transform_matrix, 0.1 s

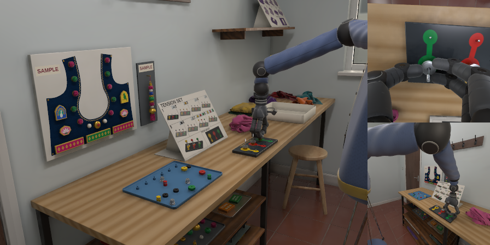R 731 -637 32, 0 0 -100, -3 100 0, 14, tips 0 -21 159, 15 15 161, -15 16 160. Camera 3 915 581, 61 -75 -26, -78 -62 -4
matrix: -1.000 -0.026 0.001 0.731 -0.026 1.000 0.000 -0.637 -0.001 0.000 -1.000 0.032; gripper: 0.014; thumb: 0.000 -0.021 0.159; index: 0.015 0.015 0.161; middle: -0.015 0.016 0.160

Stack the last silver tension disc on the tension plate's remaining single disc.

matrix: -1.000 -0.026 0.000 0.731 -0.026 1.000 0.000 -0.636 0.000 0.000 -1.000 0.032; gripper: 0.011; thumb: 0.000 -0.020 0.158; index: 0.015 0.014 0.161; middle: -0.015 0.015 0.160
